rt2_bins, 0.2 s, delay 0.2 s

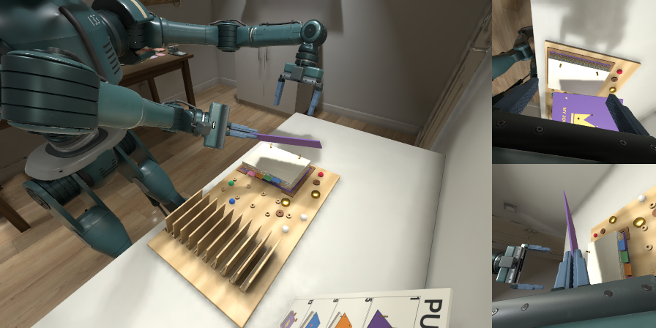R 479 117 192, 85 44 -30, 6 -64 -76, 2. L 545 317 192, -11 -36 -92, 96 -28 -1, 110. Base. Camera 664 -380 522, -30 72 -63, 93 37 -2

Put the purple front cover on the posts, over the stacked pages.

0 120 137 116 146 129 116 254 128 128 128 128 128 128 0 128 128 128
